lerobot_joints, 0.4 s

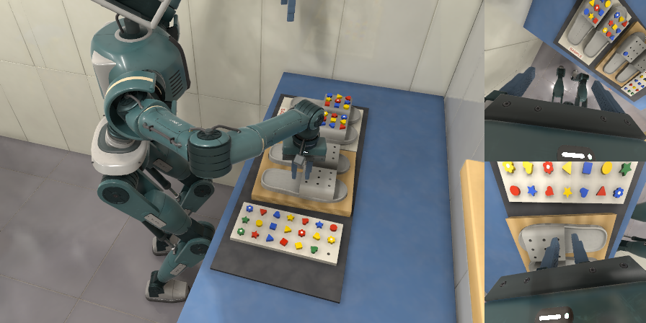R joints 115 56 -121 101 -78 79 -43, 462 -304 124, -1 0 -100, -99 14 1, 25. L joints 141 23 -125 72 -44 97 -143, 485 168 383, 0 0 -100, 0 -100 0, 110. Torso joints 343. Base. Camera 242 -1096 971, 5 71 -70, 100 -9 -1
{"right_j1.pos": 115.2, "right_j2.pos": 56.2, "right_j3.pos": -120.7, "right_j4.pos": 100.7, "right_j5.pos": -77.7, "right_j6.pos": 78.7, "right_j7.pos": -42.7, "right_grip.pos": 23, "left_j1.pos": 141.4, "left_j2.pos": 23.0, "left_j3.pos": -124.6, "left_j4.pos": 71.8, "left_j5.pos": -43.8, "left_j6.pos": 97.2, "left_j7.pos": -142.9, "left_grip.pos": 100, "t1.pos": 343.0, "forward.pos": 0.0, "left.pos": 0.0, "turn_left.pos": 0.0}

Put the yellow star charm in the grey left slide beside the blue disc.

{"right_j1.pos": 112.2, "right_j2.pos": 67.7, "right_j3.pos": -123.9, "right_j4.pos": 103.5, "right_j5.pos": -84.5, "right_j6.pos": 75.5, "right_j7.pos": -56.7, "right_grip.pos": 23, "left_j1.pos": 141.3, "left_j2.pos": 23.1, "left_j3.pos": -124.6, "left_j4.pos": 71.9, "left_j5.pos": -43.8, "left_j6.pos": 97.1, "left_j7.pos": -142.9, "left_grip.pos": 100, "t1.pos": 343.4, "forward.pos": 0.2, "left.pos": 0.1, "turn_left.pos": 0.0}
